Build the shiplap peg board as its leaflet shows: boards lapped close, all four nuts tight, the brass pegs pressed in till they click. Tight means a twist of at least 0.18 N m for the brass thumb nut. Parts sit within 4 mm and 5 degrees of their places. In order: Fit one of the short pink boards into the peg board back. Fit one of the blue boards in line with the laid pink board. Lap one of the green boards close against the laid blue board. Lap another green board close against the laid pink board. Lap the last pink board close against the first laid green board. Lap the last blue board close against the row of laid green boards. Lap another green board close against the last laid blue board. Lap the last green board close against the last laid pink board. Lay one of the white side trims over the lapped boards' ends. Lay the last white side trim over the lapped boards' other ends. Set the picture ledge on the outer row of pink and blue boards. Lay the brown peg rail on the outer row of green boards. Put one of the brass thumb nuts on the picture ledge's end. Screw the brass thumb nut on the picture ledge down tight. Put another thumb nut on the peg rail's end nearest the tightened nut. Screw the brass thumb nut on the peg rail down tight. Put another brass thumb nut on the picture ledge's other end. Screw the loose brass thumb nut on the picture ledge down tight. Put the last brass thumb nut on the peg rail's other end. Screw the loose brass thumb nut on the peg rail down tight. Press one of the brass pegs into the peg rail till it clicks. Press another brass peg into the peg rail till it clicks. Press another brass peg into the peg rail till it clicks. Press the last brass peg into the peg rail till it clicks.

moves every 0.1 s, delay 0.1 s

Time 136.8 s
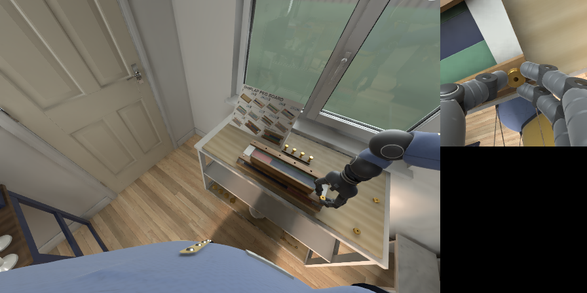C550 R622668318500600500544500410013t500481676i515518678m485516678e696538254

R499501500
Rt500515494i500487495m500489496
Rt500517493i500487495
Ri500486494m500488495
hold
R499499500500503500500t500516493i500487495m500489495
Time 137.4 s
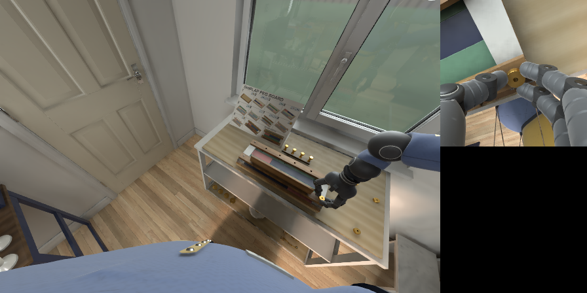C550 R622669318500600500543500410013t500481676i515517677m485515677e696538254

R500499500500520500500t500515494i500488496m500490496
R500499501500539500500t500513495i500489497m500491497e500503498
R501499501500549500500i500490497m500492497
R501499500500551500500t500512496e501504495
R501500500500550500500t500511496i500490497m500492497
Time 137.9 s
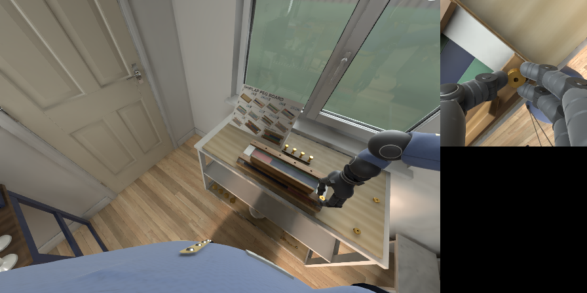C550 R623668319500600500489500401013t500481676i515518678m485516678e696539254

R501500499500550500500e501503495
R501500498500551500500t500510496
R501500498500551500500e501503494
R501500498500551500500
R501500498500543500500t500505498i500495498m500495498
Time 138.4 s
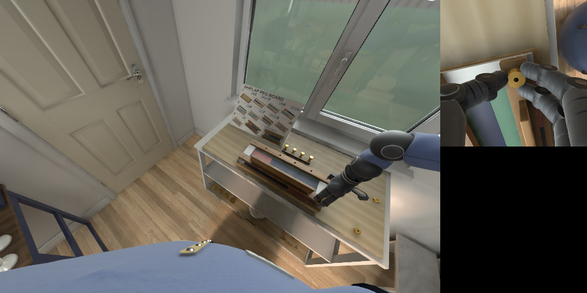C550 R624668319500600500415499448014t500481676i515518678m485517678e696539253

R501500498500528500500t500501500i500499500m500499500
R500500499500505500500t500498500i500501500m500501500e499499500
R499500500500477499500t500497500i500502500m500502500
R498500500500458499500t500496500i500503500m500503500
R498500500500450499500i500503500m500504500e500501501
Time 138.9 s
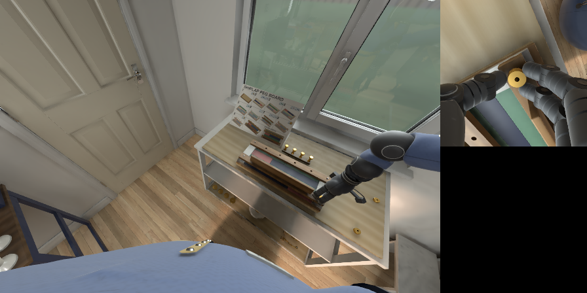C550 R624668319500600500410500457019t500479676i515521678m485519678e696540252

R498499500500449500500
R497498500501449500500t500499500m500502500e500496499
R497498499501450500500
R497498500500450499500t500504501i500494500m500495500
R497499500500450499500
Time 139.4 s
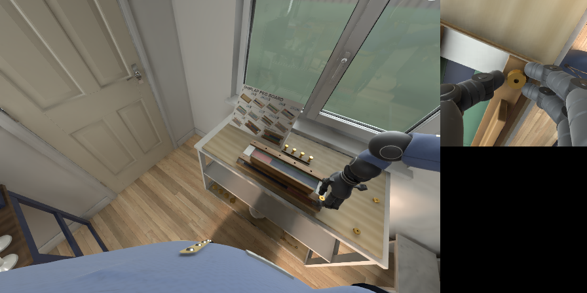C550 R623669319500600500479500402024t500476676i515524678m485523678e696539254

R497498499500451500500t500504500m500495500e500499499
R498498498500463500500t500506500i500499500m500500499
R498498499501479500500t500503499i500498499m500498499
R499499500501507500500t500508497i500495498m500495498
R500499500500533500500t500511495i500490496m500491497e501503496
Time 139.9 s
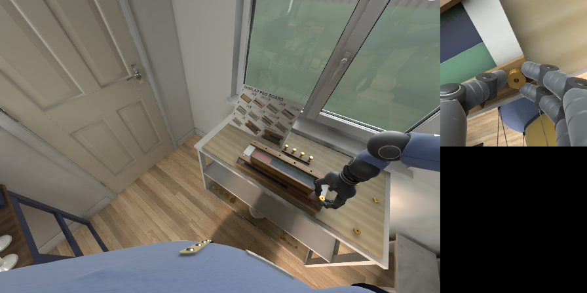C550 R622669319500600500540500408017t500480677i515520679m485519678e696539255

R500499500500547500500t500512495m500490497
R500498499500550500500i500491497m500490497e501502495
R501498499500550500500
R501498499500550500500e501503495
R500498498500550500500
